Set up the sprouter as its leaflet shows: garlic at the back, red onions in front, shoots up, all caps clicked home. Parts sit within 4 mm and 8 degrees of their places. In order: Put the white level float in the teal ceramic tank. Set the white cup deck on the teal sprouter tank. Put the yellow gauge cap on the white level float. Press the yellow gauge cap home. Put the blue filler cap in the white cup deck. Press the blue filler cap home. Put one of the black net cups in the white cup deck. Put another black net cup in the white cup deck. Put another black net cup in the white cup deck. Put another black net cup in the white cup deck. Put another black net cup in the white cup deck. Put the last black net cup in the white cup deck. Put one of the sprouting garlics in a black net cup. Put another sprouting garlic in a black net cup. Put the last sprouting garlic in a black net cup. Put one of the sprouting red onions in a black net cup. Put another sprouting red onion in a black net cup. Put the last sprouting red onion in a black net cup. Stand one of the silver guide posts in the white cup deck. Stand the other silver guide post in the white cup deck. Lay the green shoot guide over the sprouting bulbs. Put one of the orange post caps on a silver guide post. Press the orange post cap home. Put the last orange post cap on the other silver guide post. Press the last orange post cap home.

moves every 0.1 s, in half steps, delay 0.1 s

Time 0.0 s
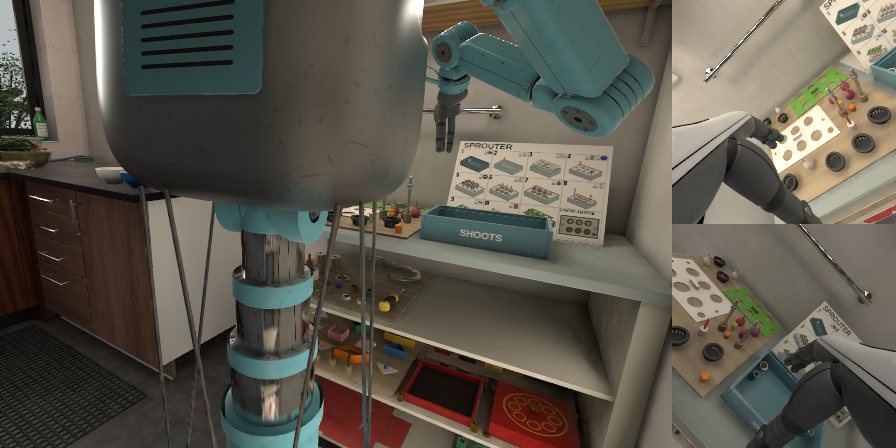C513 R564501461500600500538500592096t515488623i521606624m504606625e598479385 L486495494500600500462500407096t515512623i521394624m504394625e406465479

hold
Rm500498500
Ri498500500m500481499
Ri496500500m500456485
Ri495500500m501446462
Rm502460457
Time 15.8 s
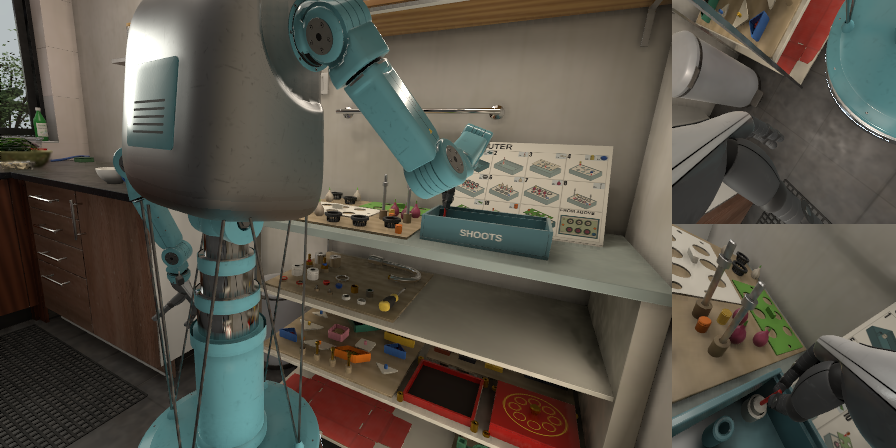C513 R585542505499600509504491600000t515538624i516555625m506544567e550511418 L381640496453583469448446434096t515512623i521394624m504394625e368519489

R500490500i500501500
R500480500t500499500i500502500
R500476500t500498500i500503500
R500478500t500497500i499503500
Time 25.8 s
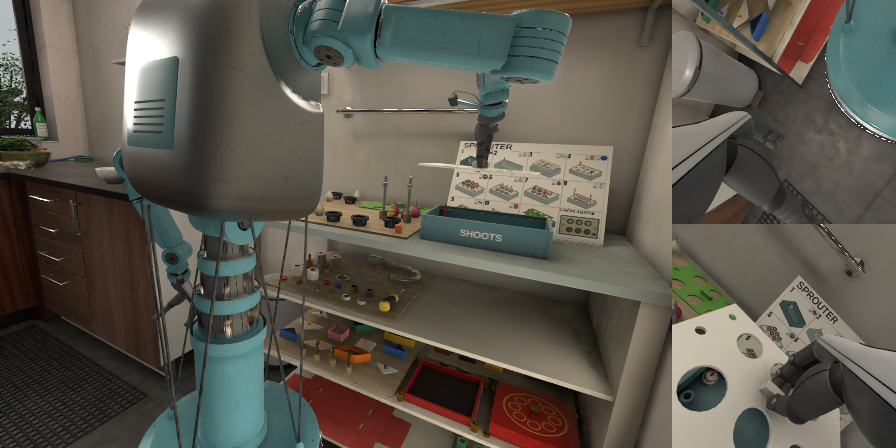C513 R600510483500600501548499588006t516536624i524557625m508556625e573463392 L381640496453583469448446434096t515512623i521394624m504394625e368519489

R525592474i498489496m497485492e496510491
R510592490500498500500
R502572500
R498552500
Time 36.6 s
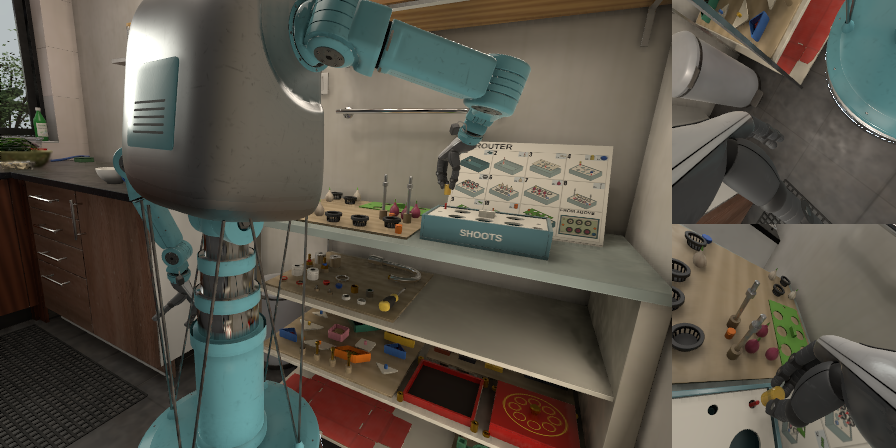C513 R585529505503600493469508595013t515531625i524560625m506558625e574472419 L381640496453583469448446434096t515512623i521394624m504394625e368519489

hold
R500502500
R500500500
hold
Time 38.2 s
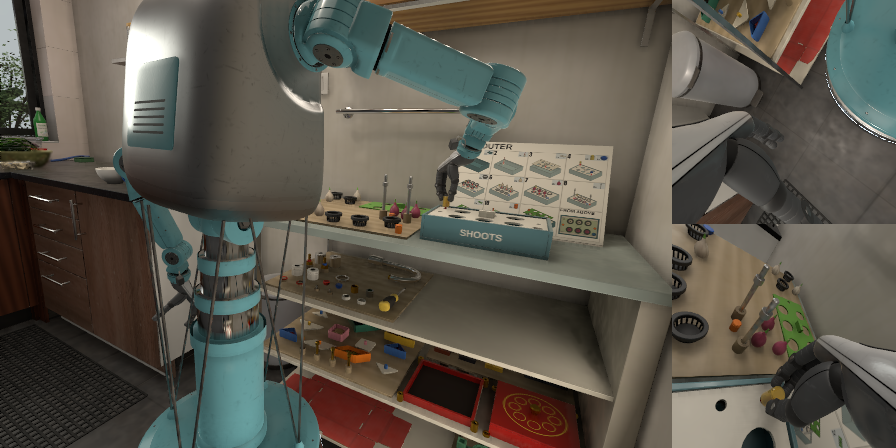C513 R585536505502600494469506595013t515531625i524560625m506558625e572477419 L381640496453583469448446434096t515512623i521394624m504394625e368519489

R500512500
hold
Rt499508498
Rt499509497i499497499m500496498
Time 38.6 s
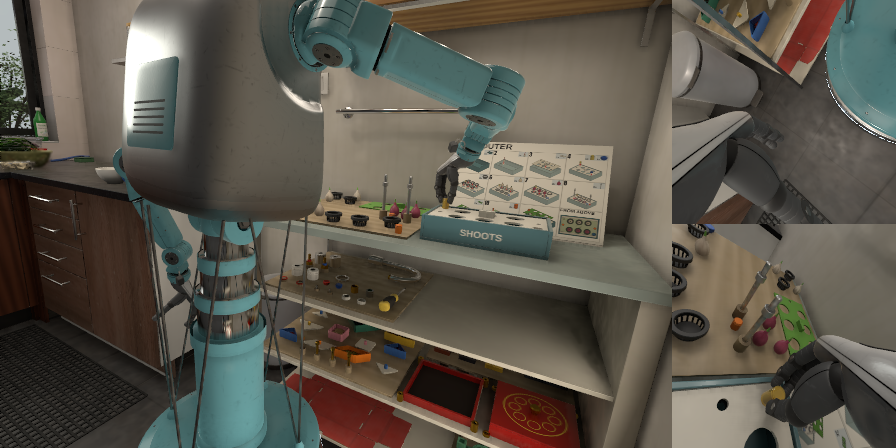C513 R585538505502600494469506595013t514531625i524560625m506558625e572477420 L381640496453583469448446434096t515512623i521394624m504394625e368519489

Rt500510497i499496499m500495498
hold
Rt500505499i500498499m500498499
Rt500499500i501500500m499500500
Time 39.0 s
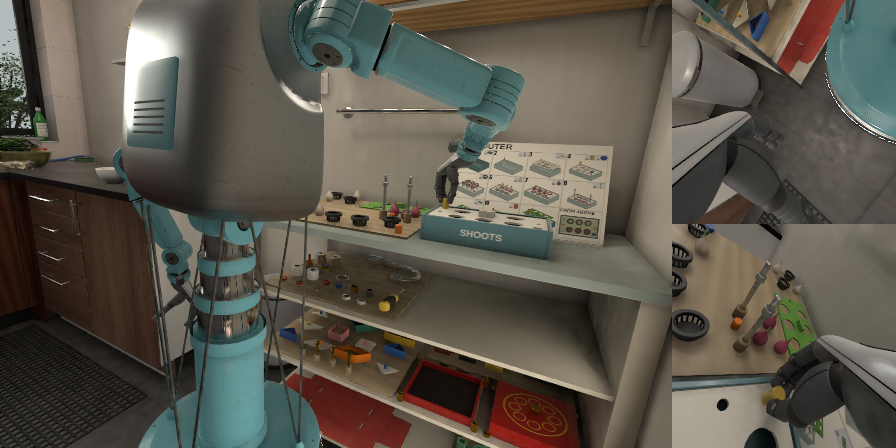C513 R585538505502600494469506595012t514532624i523560625m506558625e572477420 L381640496453583469448446434096t515512623i521394624m504394625e368519489

Rt500499500i500501500m500501500
Rt500499500i500502500m500502500
Rt500498500i499503500m500503500
Rt500497500i500503500m500503500
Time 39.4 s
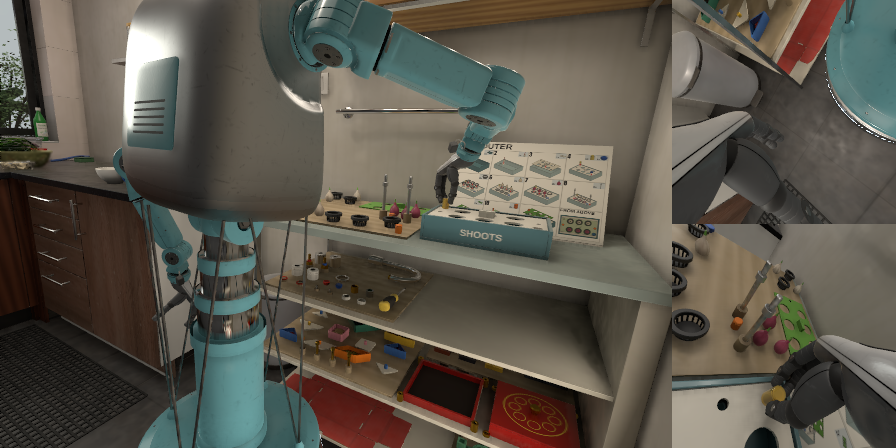C513 R585538505502600494469506595016t514530624i524561625m506560625e572477420 L381640496453583469448446434096t515512623i521394624m504394625e368519489

Rt501496500i500505500m500507500
Rt501498500
Rm501504500
hold
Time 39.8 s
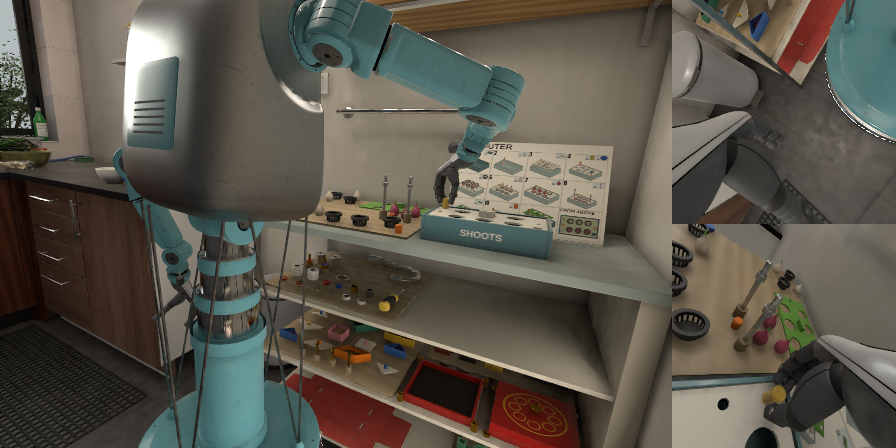C513 R585538505502600494469506595025t515526624i524566625m506566625e572477420 L381640496453583469448446434096t515512623i521394624m504394625e368519489

R500490500
R500472500
R498468509504502501500
R491480523509500504500
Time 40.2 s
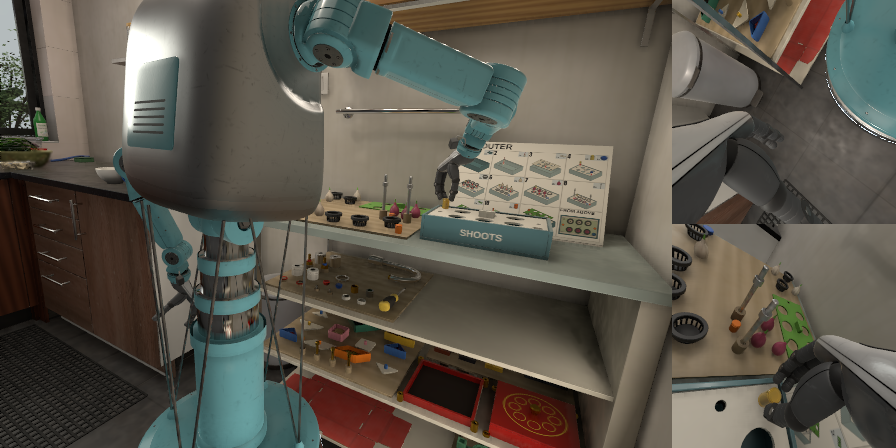C513 R585534506502600494469506595026t515526624i524567625m507567625e572476419 L381640496453583469448446434096t515512623i521394624m504394625e368519489

R490496527509500504500e498500511
R494508518
R497512507
R500512500502500500500
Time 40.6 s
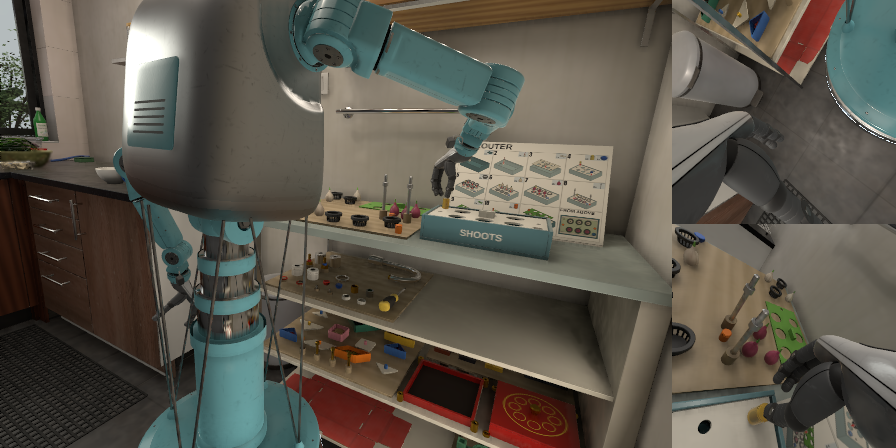C513 R583534510500600499469501595026t515526624i524567625m507567625e572476421 L381640496453583469448446434096t515512623i521394624m504394625e368519489

R500512500
R502516500t501501500
R500518498
R500520498
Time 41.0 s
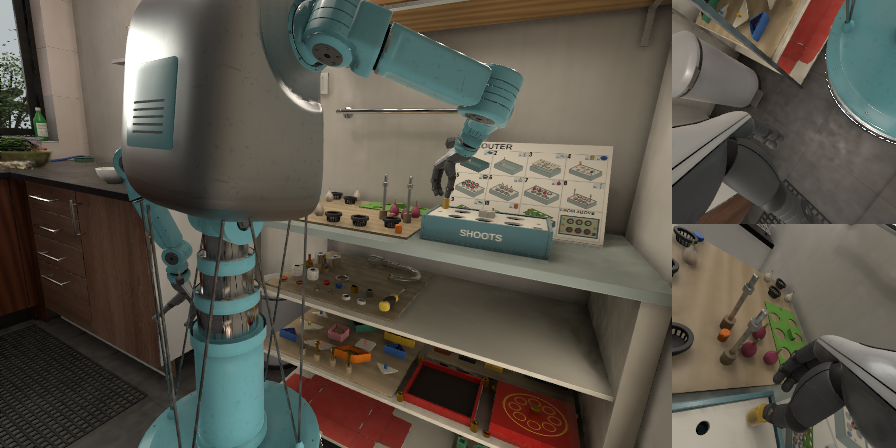C513 R583534510500600500469500595027t515525624i524567625m507567625e572476421 L381641496453583469448446434096t515512623i521394624m504394625e368519489

R500522498t500502500
R500524498
R500526498
R500528498t500503500
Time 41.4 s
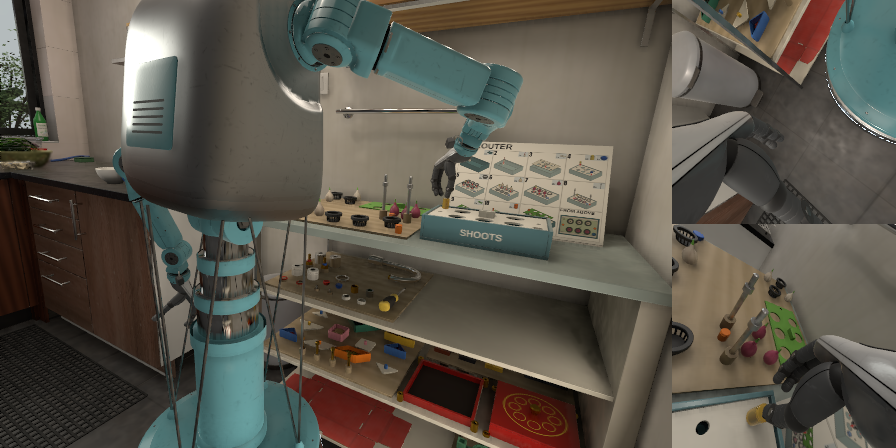C513 R583534510500600500469500595027t516525624i524567625m507567625e572477421 L381641496453583469448446434096t515512623i521394624m504394625e368519489

R499530496
Rt499503500
hold
Rt499504500
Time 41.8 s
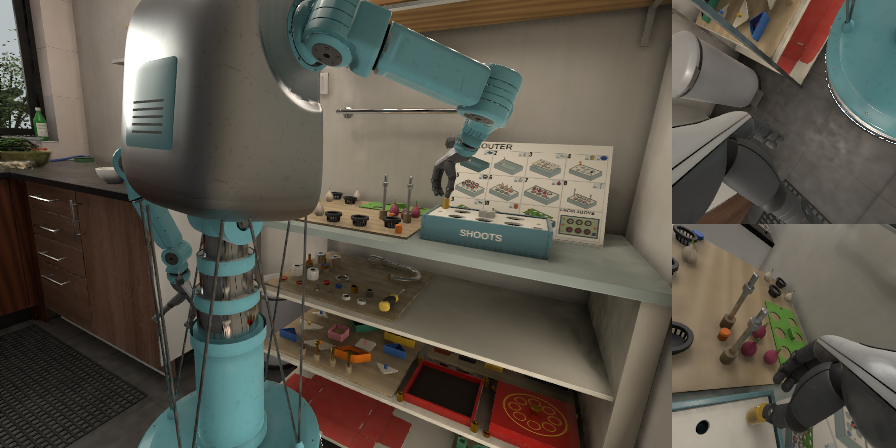C513 R583534510501600499469501595027t516525624i524567625m507567625e572477421 L380641496453583469448446434096t515512623i521394624m504394625e368519489

hold
R498526498
R498508498
R495486503t499500500i500503500m500504500
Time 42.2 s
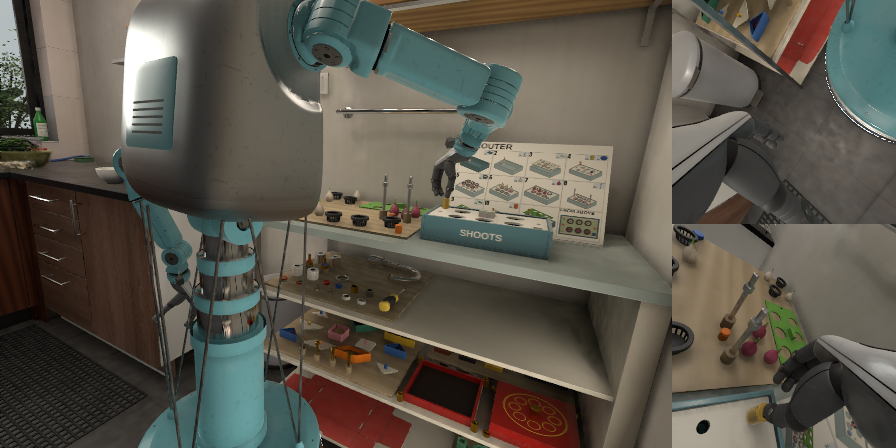C513 R583534510501600499469501595026t515526624i524567625m507567625e572476422 L381641496453583469448446434096t515512623i521394624m504394625e368519489

R479470525502502502500t499496500i500507500m500507500
R458464548502504502500t500493500
R440482571502506500500
R432500583500508500500e486500565
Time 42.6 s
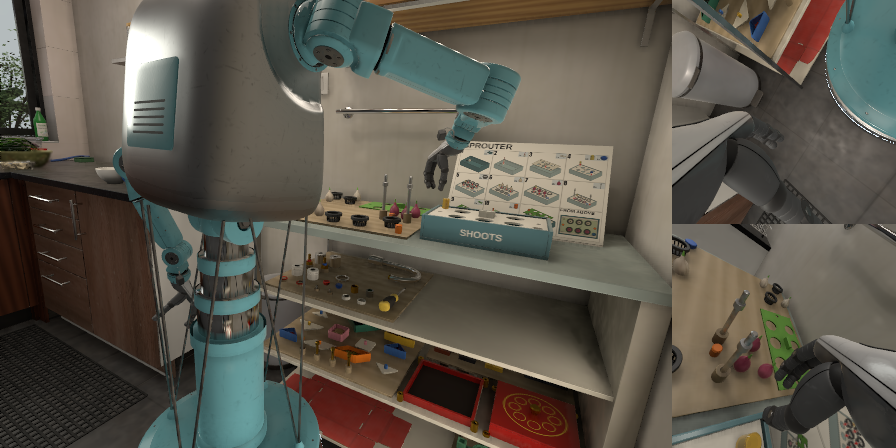C513 R577529517500600500471500596037t514522625i524573625m507573625e572475424 L381640496453583469448446434096t515512623i521394624m504394625e368519489

R427508588500508500500e480500574
R425508588502508500500
R423508585502508500500
R419510579500506500500
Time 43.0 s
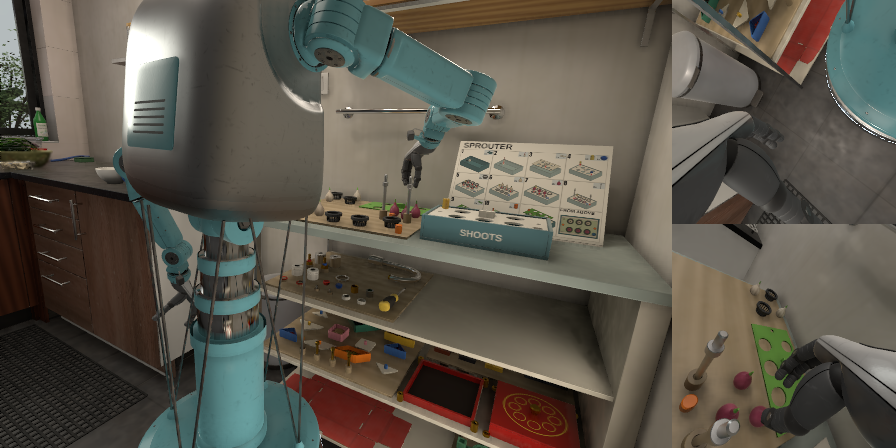C513 R562530535500600500477500597039t515520624i524574625m507574625e568476439 L381640496453583469448446434096t515512623i521394624m504394625e368519489

R414510574500508500500
R409510568502508500500
R404510556502508500500e458502559
R398512547502508500500e456500553
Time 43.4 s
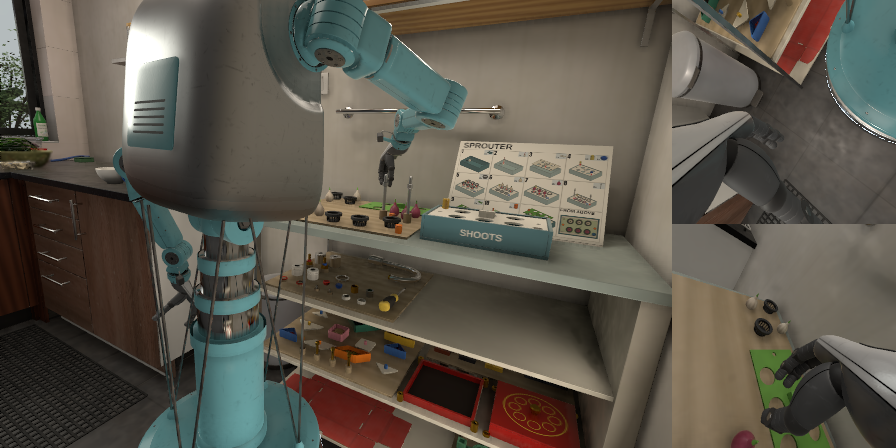C513 R543532550499600500482500598039t515520624i524574625m507574625e559477455 L381640496453583469448446434096t515512623i521394624m504394625e368519489

R393510536500510500500
R389510525500510500500
R388510513500508500500
R386512503502508500500
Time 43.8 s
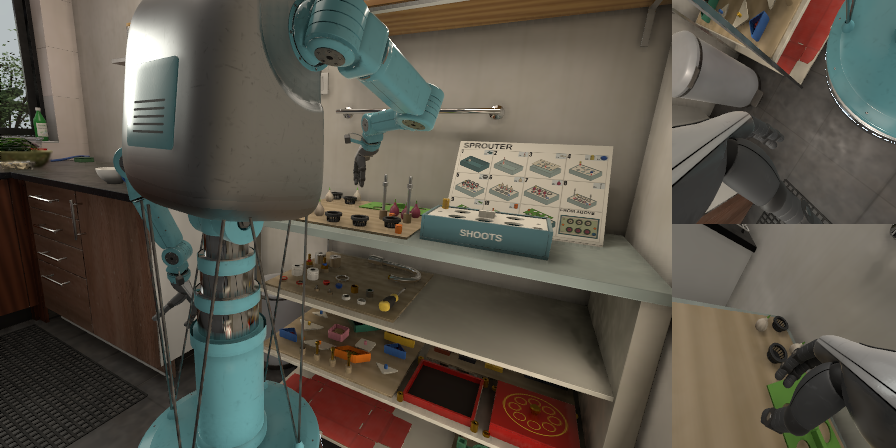C513 R521534557500600500489500599039t515520624i524574625m507574625e550478465 L381640496453583469448446434096t515512623i521394624m504394625e368519489

R388510492500508500500
R388510484500508500500
R387510480500508500500e456516524
R387510478500508500500e450514525
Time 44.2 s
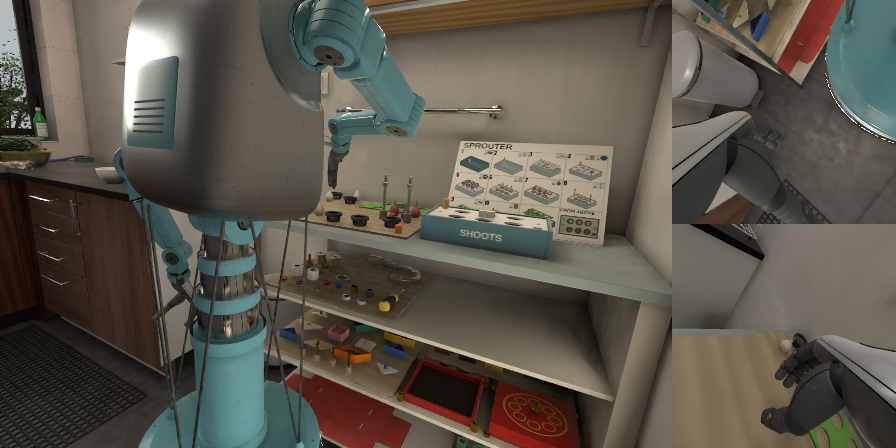C513 R497536555500600500494500600039t515520624i524574625m507574625e541482470 L381640496453583469448446434096t515512623i521394624m504394625e368519489

R389508480500508500500
R389508480500508500500
R395510480500506500500
R406508482500506500500
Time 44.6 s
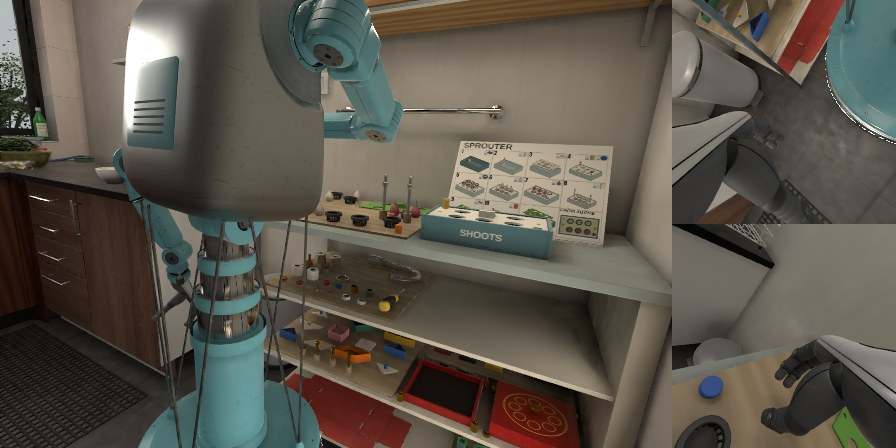C513 R474538551500600500500500600039t515520624i524574625m507574625e529486475 L381640496453583469448446434096t515512623i521394624m504394625e368519489

R428506487
R451506490500504500500
R476502495
hold
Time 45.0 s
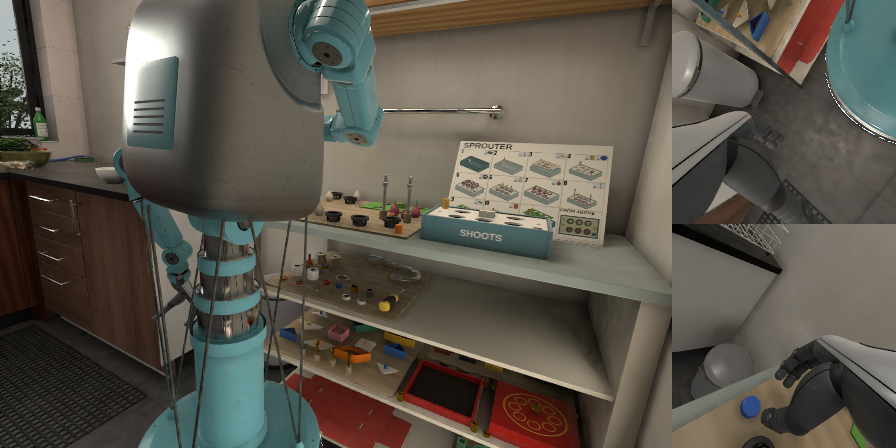C513 R460539549500600500504500600039t515520624i524574625m507574625e518488478 L381640496453583469448446434096t515512623i521394624m504394625e368519489

hold
hold
R500520500
R500540500
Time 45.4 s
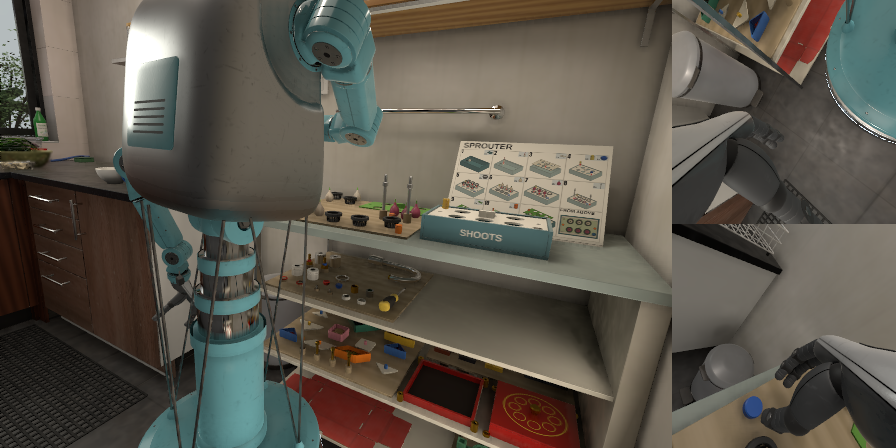C513 R460539549500600500504500600039t515520624i524574625m507574625e517488478 L381640496453583469448446434096t515512623i521394624m504394625e368519489

R500556498e484534483
R500560498t500504500i500498500m500497500e482536482
R500552500t500507500i500496500m500495500e485528487
R500540500i500496500m500495500e487522489
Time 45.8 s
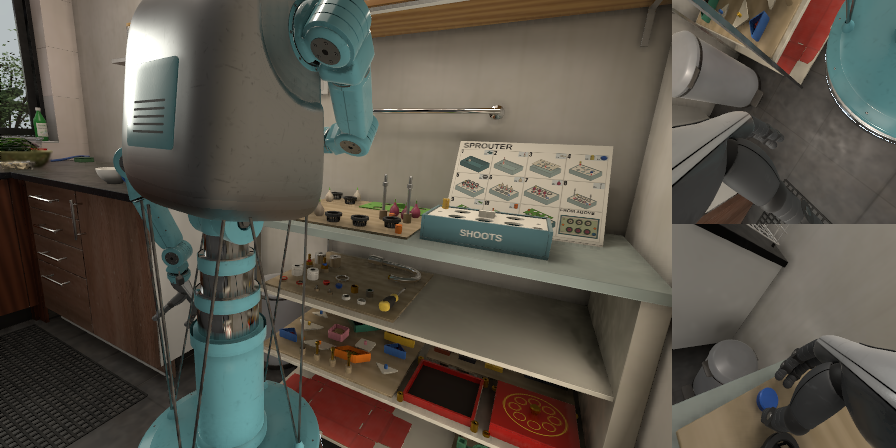C513 R460551548500600500504500600035t515522625i524573625m507572625e514494475 L381640496453583469448446434096t515512623i521394624m504394625e368519489

R500522500t500505500i500496500m500495500e492516492
Rt500504500i500496500m500495500e495508495
Rt501500500i500496500m500499500
Rt500499500i500496501
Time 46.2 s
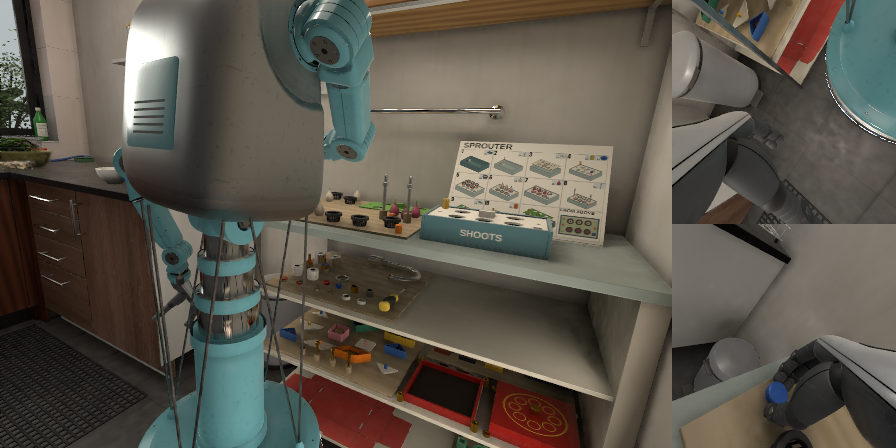C513 R460555548500600500504500600026t515527625i524568625m507567626e512497474 L381640496453583469448446434096t515512623i521394624m504394625e368519489

Rt500504499i499500500m500498499
Rt501509498i500499499m500496499
Rt501510498i500499499m500496499
R500488500i500497499
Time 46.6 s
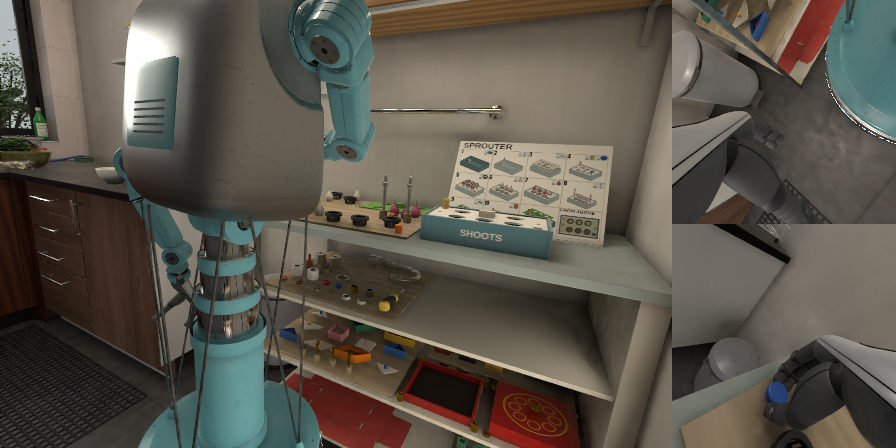C513 R460555548500600500504500600024t515528624i524568625m507567625e512497474 L381640496453583469448446434096t515512623i521394624m504394625e368519489

R500468500m499495498
R504444499
R509426496
R520418489m500495499
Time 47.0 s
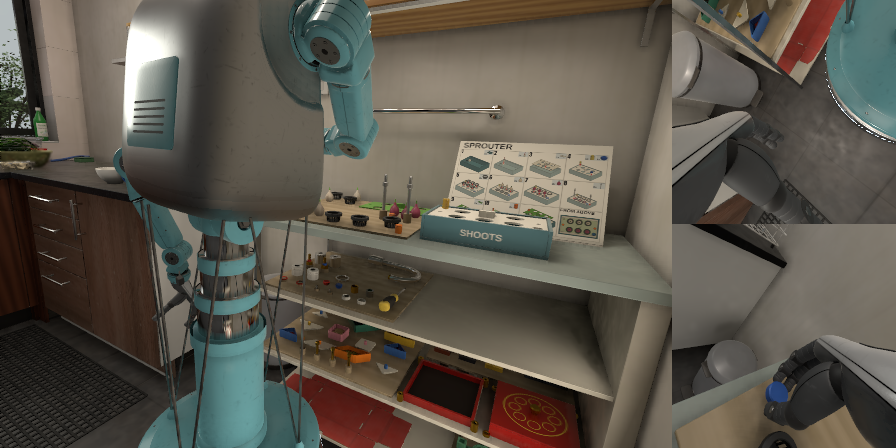C513 R460547548500600500504500600024t515528624i524567625m506567625e514496474 L381640496453583469448446434096t515512623i521394624m504394625e368519489

R533420480500498498500t500509498i499496499e553468507
R551432470t500510497m500494498e574454502
R571446460498498500500e589460486
R585464450498498500500e595478465
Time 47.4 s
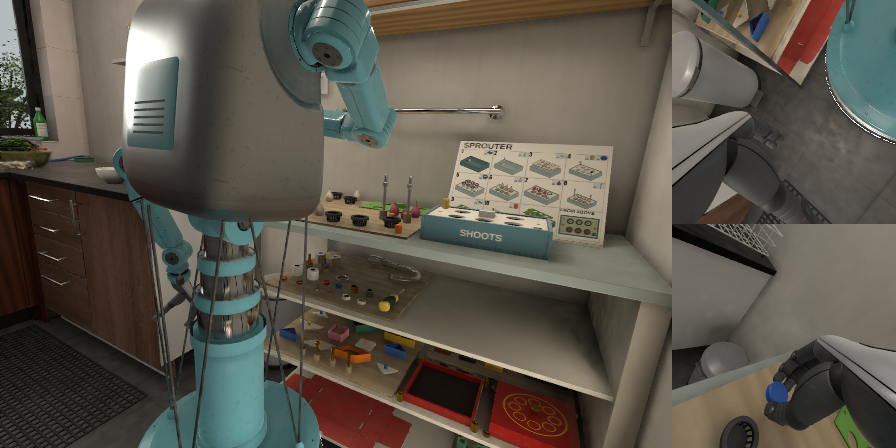C513 R468531543500600501503499600023t515528624i524567625m506566625e525489475 L381640496453583469448446434096t515512623i521394624m504394625e368519489

R594482444498496500500e595492446
R596494444e590496435
R596500444498498500500e582506424
R598504443498496500500e576508418
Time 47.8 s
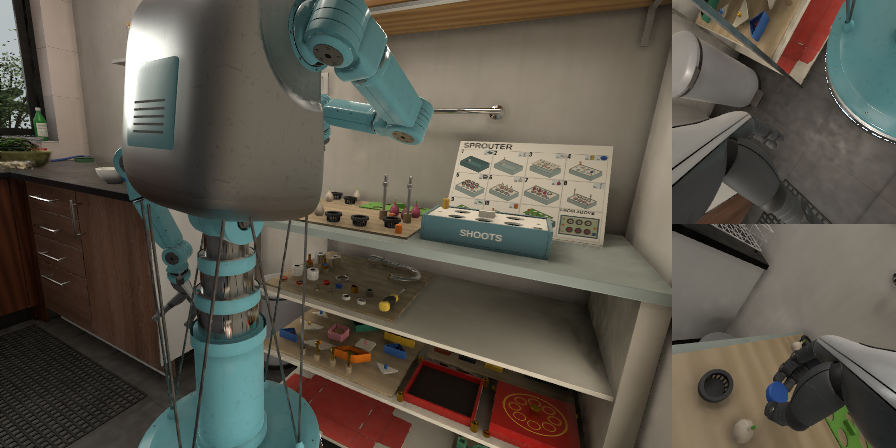C513 R488527532500600501500499600023t515528624i523567625m506566625e545486465 L381640496453583469448446434096t515512623i521394624m504394625e368519489

R598506443e573498412
R596504444
R596502444498498500500
R596502444500496500500
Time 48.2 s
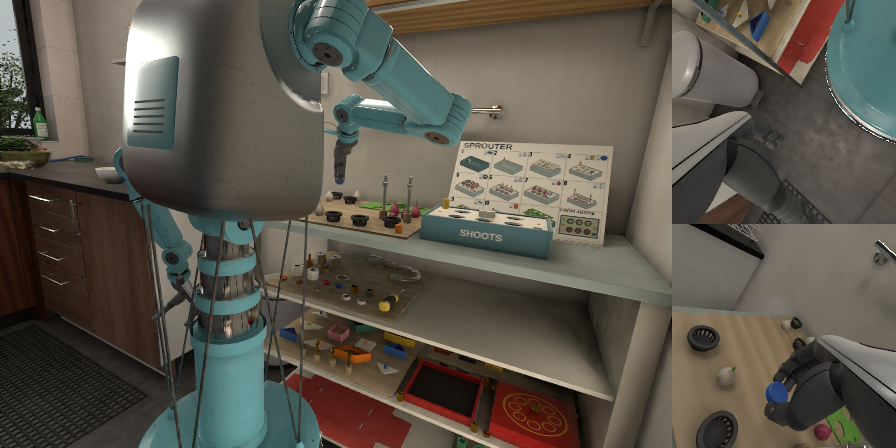C513 R508528520500600500499500600023t515528624i523567625m506566625e560486447 L381640496453583469448446434096t515512623i521394624m504394625e368519489

R596504444500496498500
R596504444
R596502444498498500500e532462403
R596502444498496500500e526458404
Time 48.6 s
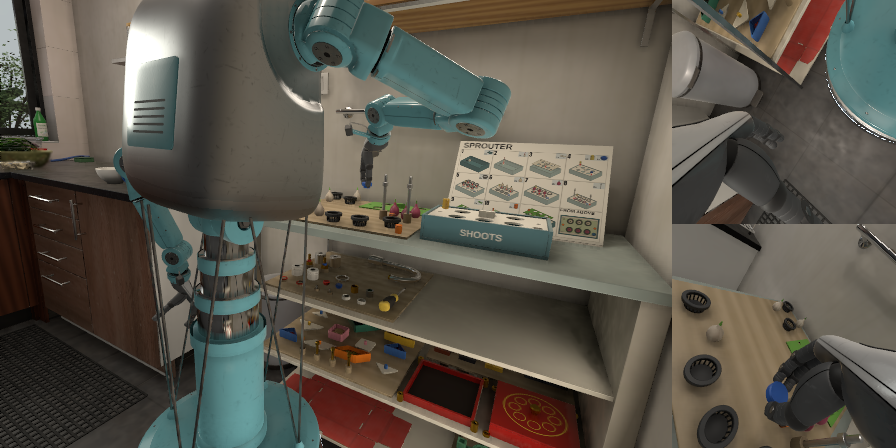C513 R528528508500600500496500600023t515528624i523567625m506566625e570482426 L381641496453583469448446434096t515512623i521394624m504394625e368519489

R596502446e516460408
R596502446500498500500e507462412
R596502444500498500500
R596504444
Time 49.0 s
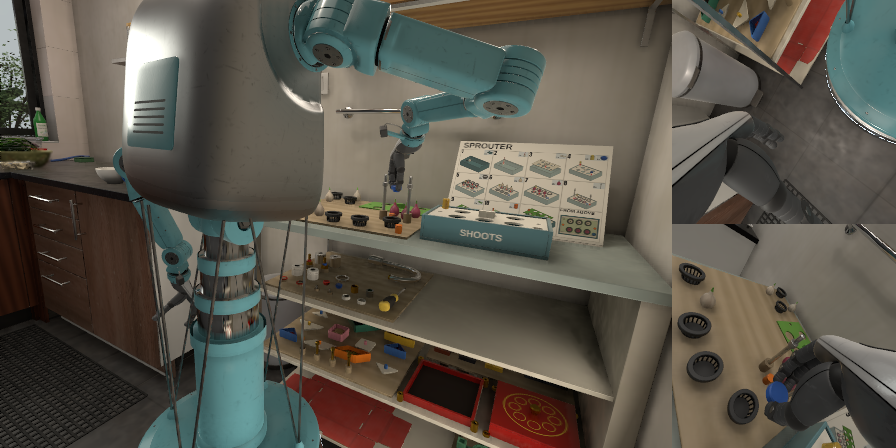C513 R548529496500600500494500600023t515528624i523567625m506566625e573473406 L381640496453583469448446434096t515512623i521394624m504394625e368519489

R598504443498498500500
R596502444498496500500
R596502446500496500500
R596502446
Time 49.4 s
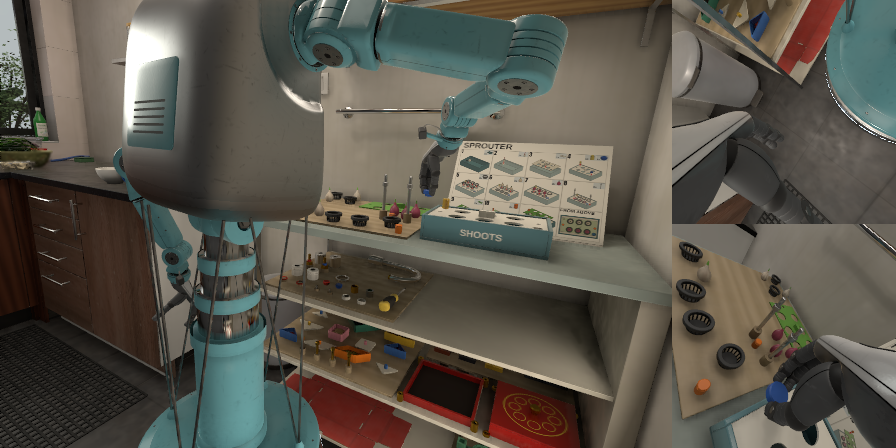C513 R569529484500600500492500600023t515528624i523567625m506566625e572467392 L381640496453583469448446434096t515512623i521394624m504394625e368519489

R596502444500498500500
R596502444500496498500
R596502444500496498500
R596502444
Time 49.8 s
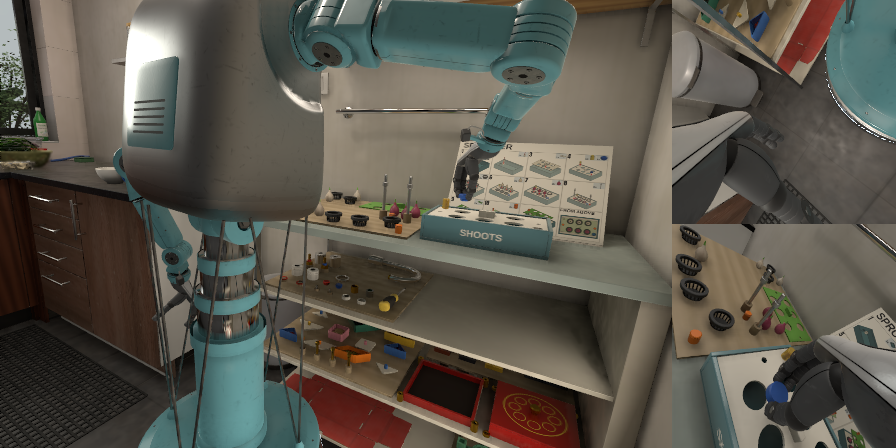C513 R589530473500600500490500599023t515528624i523567625m506566625e570464385 L381640496453583469448446434096t515512623i521394624m504394625e368519489

R596502444500496500500
R596504444
R596504444498496498500e510506525
R589510449e512510534
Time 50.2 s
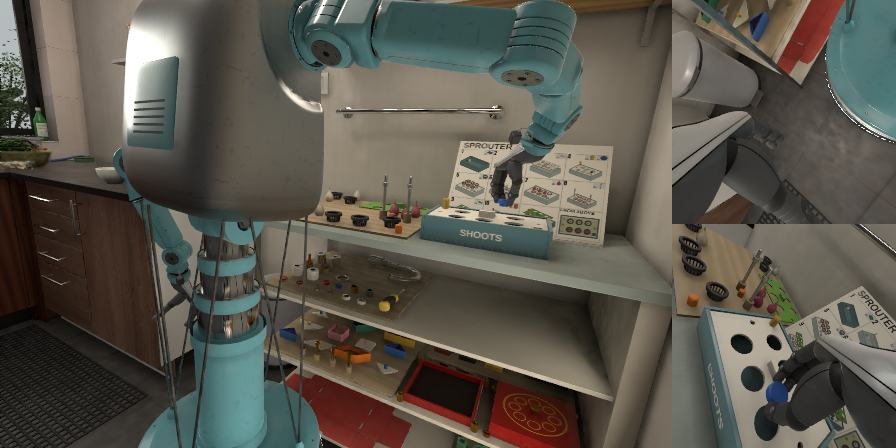C513 R609530461499600500488500599023t515528624i523567625m506566625e570465385 L381640496453583469448446434096t515512623i521394624m504394625e368519489

R580520455500498498500e512518543
R556532467500498500500
R529538481
R509532494
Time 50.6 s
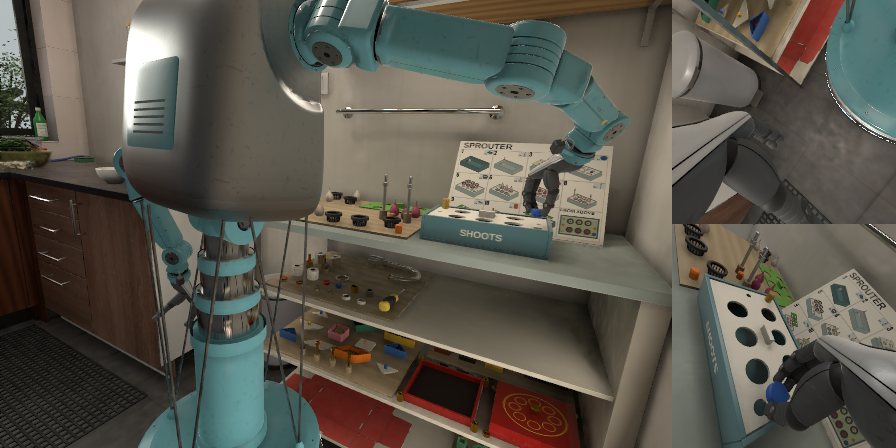C513 R623535452499600500486500599023t515528624i523567625m506566625e572468393 L381640496453583469448446434096t515512623i521394624m504394625e368519489

hold
R500504500
hold
Rt499509498i500495499
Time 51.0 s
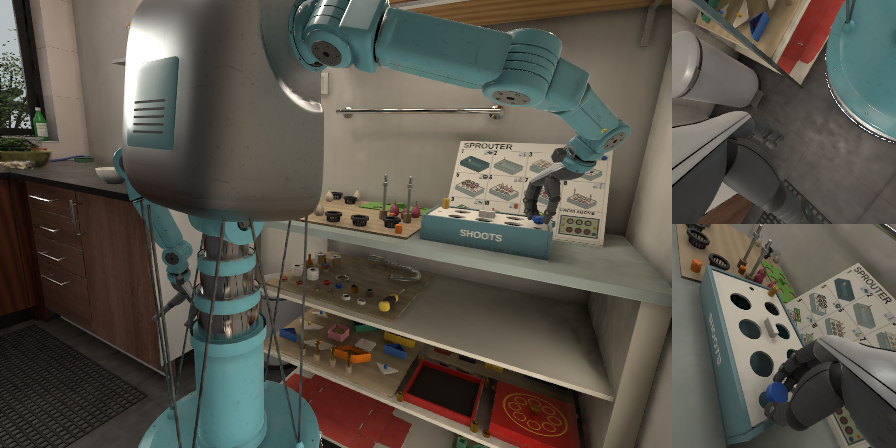C513 R624538452500600500486500599023t515528624i523567625m506566625e572470395 L381640496453583469448446434096t515512623i521394624m504394625e368519489

hold
R499502496
R499506494502500500500
R499508496
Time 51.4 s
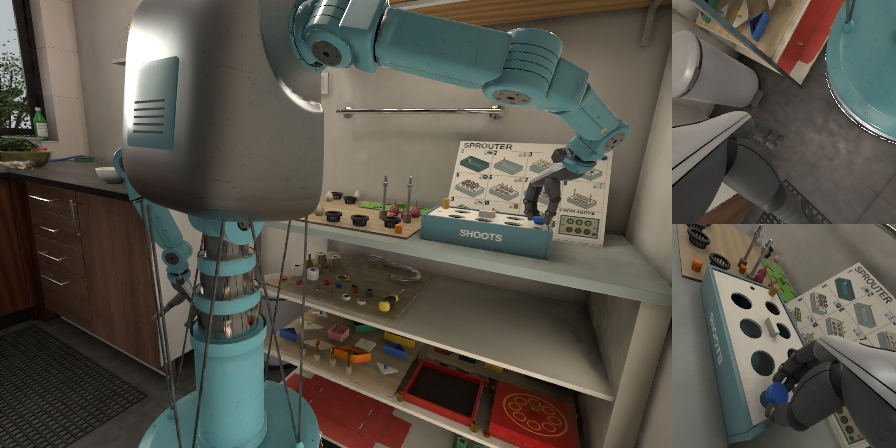C513 R624538451500600500486500599023t513528624i524566625m506566625e572470395 L381640496453583469448446434096t515512623i521394624m504394625e368519489

R500510498
R498512500t502510498i499497499
R498512500
R500510500
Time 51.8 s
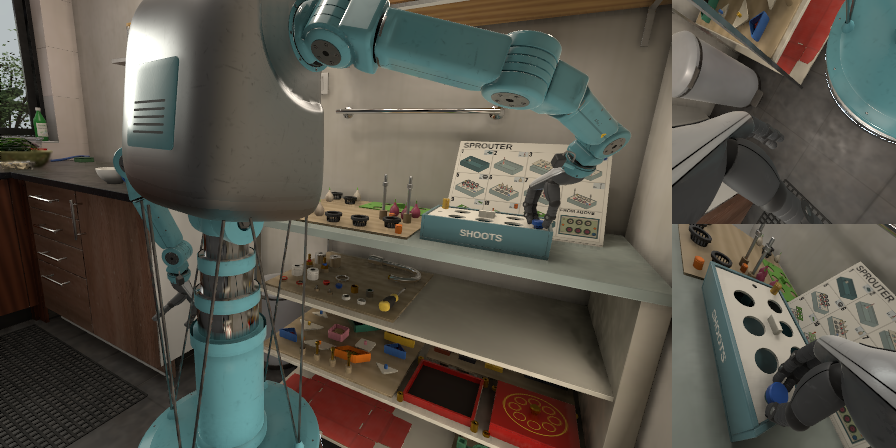C513 R624541451500600501486499599023t514528624i524566625m506566625e572471395 L381640496453583469448446434096t515512623i521394624m504394625e368519489

R502510500
hold
R500500500
hold
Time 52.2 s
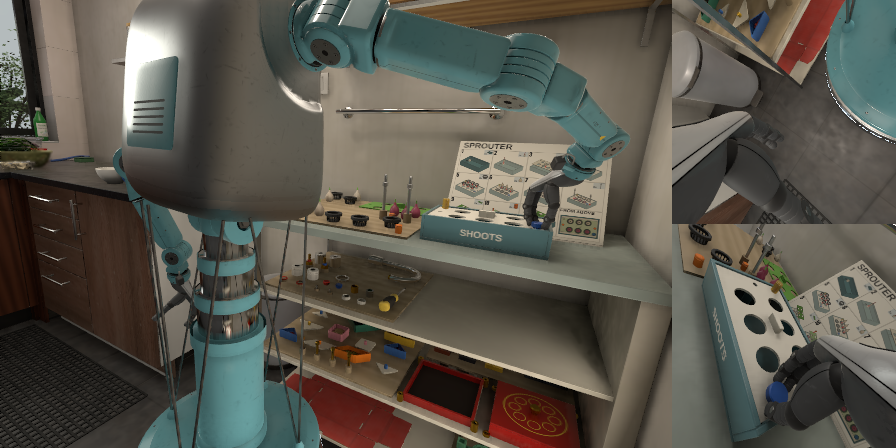C513 R624541451500600501486499599023t515528624i524567625m506566625e572472395 L381641496453583469448446434096t515512623i521394624m504394625e368519489

hold
hold
hold
hold
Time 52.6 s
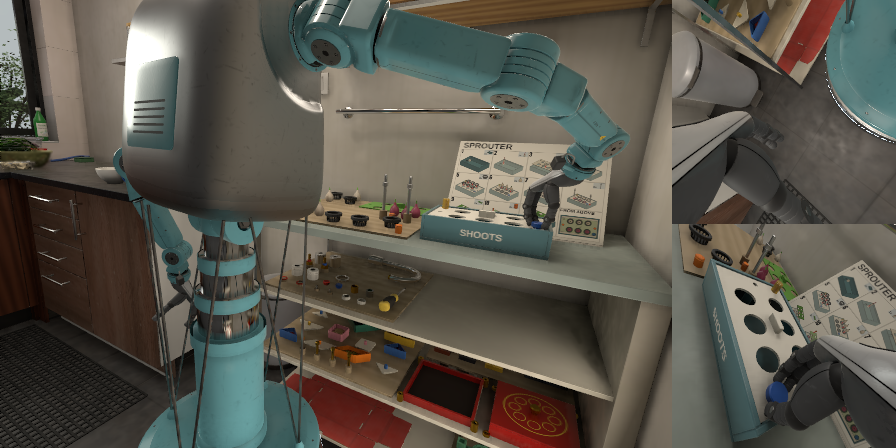C513 R624541451500600500486500599023t515528624i524567625m506566625e572472395 L381640496453583469448446434096t515512623i521394624m504394625e368519489

R500500498t500506499i500497500m500496499
Rt500501500i500499500m500499500
Rt500499500i500501500m500501500
Rt500499500i500502500m500501500
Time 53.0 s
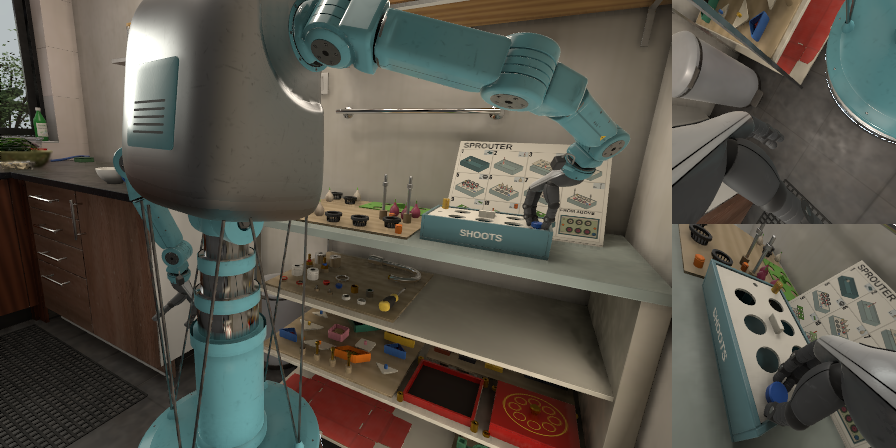C513 R624541451500600501486499599025t515527625i524567625m506567626e572472395 L381640496453583469448446434096t515512623i521394624m504394625e368519489

Rt500498500i500502500m500502500
Rt500497500i500503500m500502500
Rt500496500i500503500m500504500
Rt500496500i500501500m500503500
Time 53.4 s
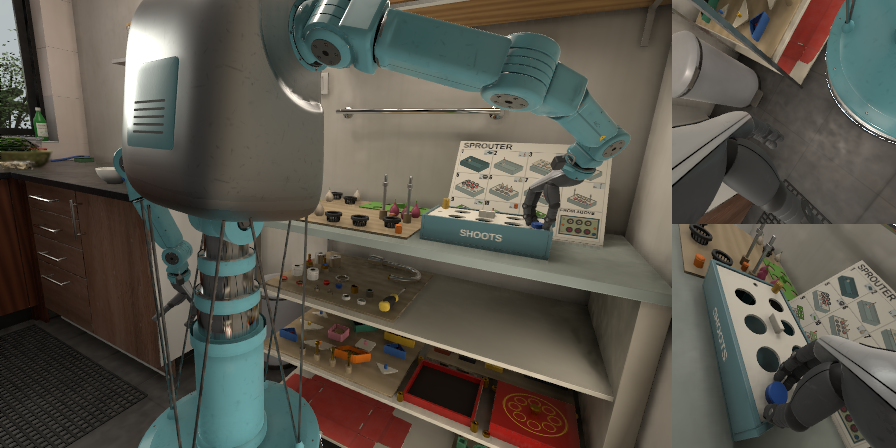C513 R624541451500600500486500599030t514525625i524570625m506570626e572472395 L381640496453583469448446434096t515512623i521394624m504394625e368519489

Rt500496500i500499500
hold
R500496502t500497500
R501484506
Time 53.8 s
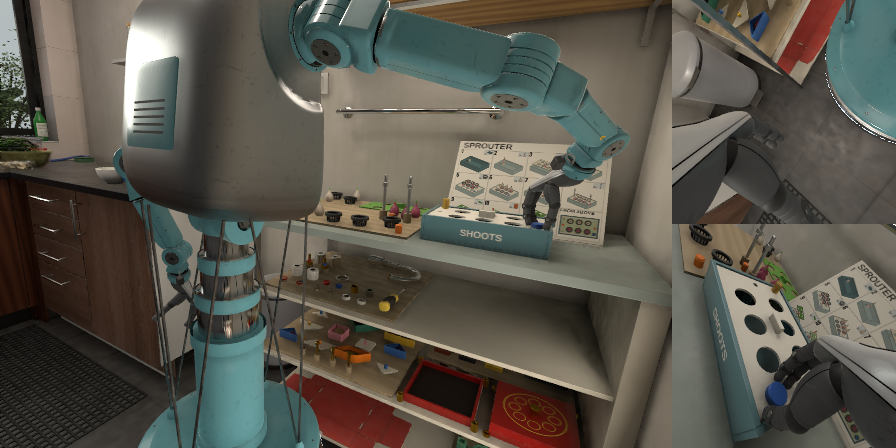C513 R624541451500600500486499599033t515523624i524570625m506572626e572472395 L381640496453583469448446434096t515512623i521394624m504394625e368519489

R499474513
R496480528i500501500
R494496536t500501500
R496508528
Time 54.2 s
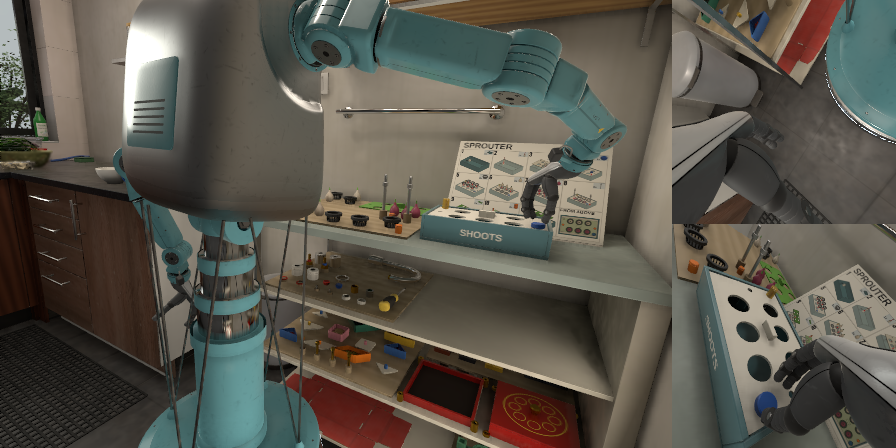C513 R623538455500600500486500599036t515521624i524571625m506572626e572470395 L381640496453583469448446434096t515512623i521394624m504394625e368519489

R499512513i500501500
R499512504
R498512502
R500514500
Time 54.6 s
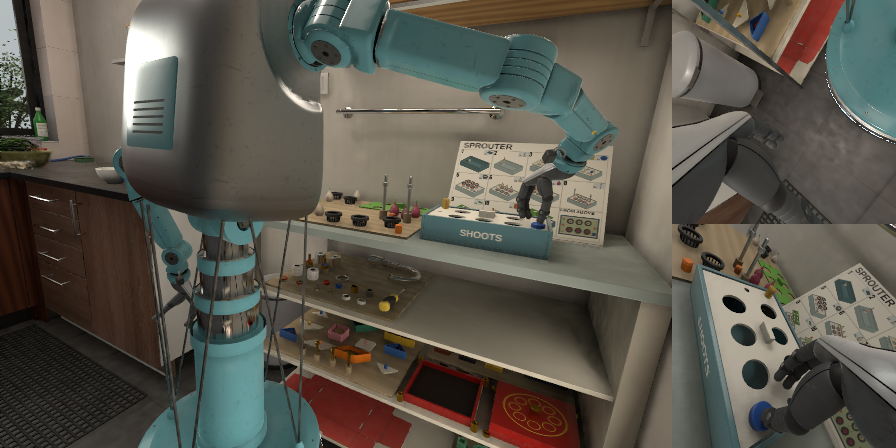C513 R623539458500600500486500599037t515520624i524572625m506572626e572471398 L381641496453583469448446434096t515512623i521394624m504394625e368519489

R500514500500500500500t500502500
R498516500
R498518500t500502500
R498522500
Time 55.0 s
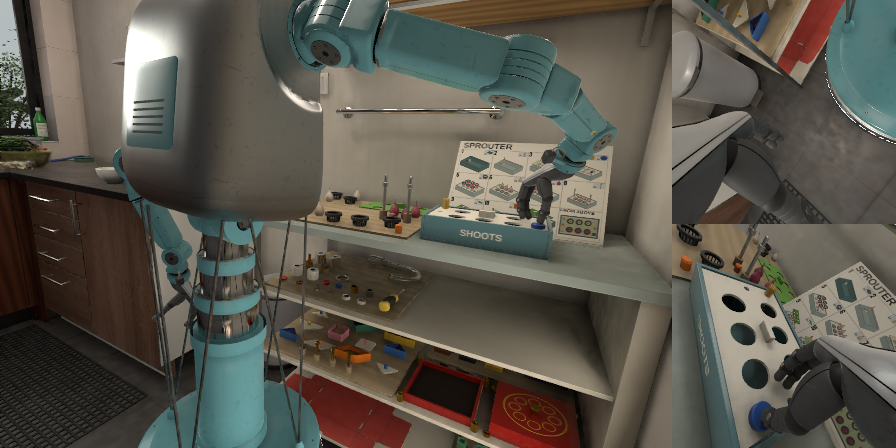C513 R623539458501600500487500599037t515520624i524572625m506572626e572471398 L381641496453583469448446434096t515512623i521394624m504394625e368519489

R498524500t500503500
R498526498
hold
Rt499504500
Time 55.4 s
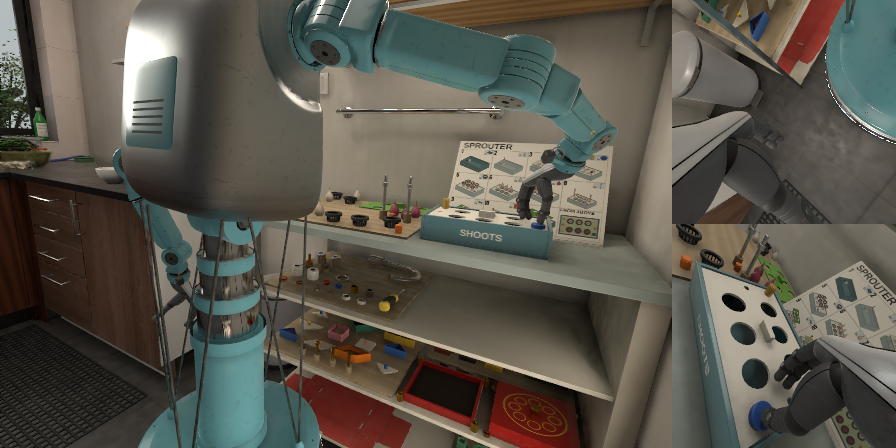C513 R623539458501600499487501599036t515521624i524572625m506572626e573471398 L380641496453583469448446434096t515512623i521394624m504394625e368519489

R498526500
hold
hold
R498504500
